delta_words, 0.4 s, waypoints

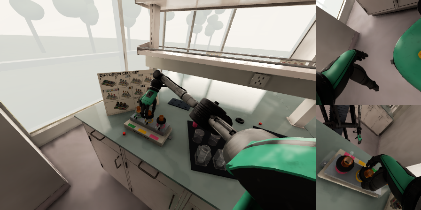R -29 380 490, 0 100 1, -57 0 -82, 55, tips 15 12 124, 24 81 126, 7 82 125, -10 41 66, -22 39 60. L -312 925 -182, -7 98 -20, 47 -14 -87, 96, tips 15 12 123, 21 -106 124, 4 -106 125, -13 -107 122, -28 -104 102. Base. Head -32 28. Camera 1344, 3 54 84, 100 -5 0

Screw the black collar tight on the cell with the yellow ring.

R right 1 away 1 tipnear 1 cw 6 close 21t500506500i500494500m500494500r500500500l500500500 L right 0 B500500500 E501500
